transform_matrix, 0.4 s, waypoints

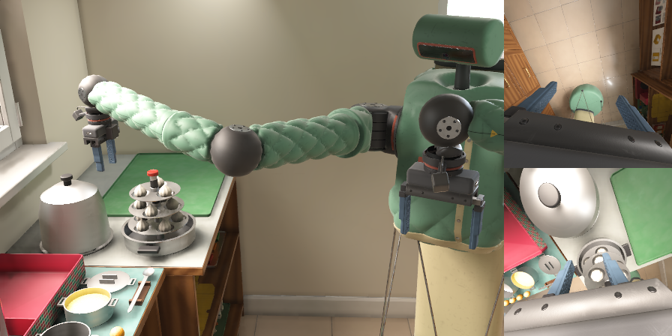R 551 -841 248, -1 1 -100, -97 -24 1, 53. L 686 132 322, 0 0 -100, 0 -100 0, 110. Base. Camera 1647 388 830, -77 -52 -36, -54 84 -5
right matrix: 0.237 -0.971 -0.012 0.551 -0.971 -0.237 0.005 -0.841 -0.008 0.010 -1.000 0.248; gripper: 0.053
left matrix: 1.000 0.001 -0.001 0.686 0.001 -1.000 0.001 0.132 -0.001 -0.001 -1.000 0.322; gripper: 0.110
base: 0.000 0.000 0.000

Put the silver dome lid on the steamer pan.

right matrix: 0.474 -0.881 -0.005 0.613 -0.881 -0.474 0.003 -0.947 -0.005 0.003 -1.000 0.244
left matrix: 1.000 0.001 -0.002 0.686 0.001 -1.000 0.001 0.132 -0.002 -0.001 -1.000 0.323
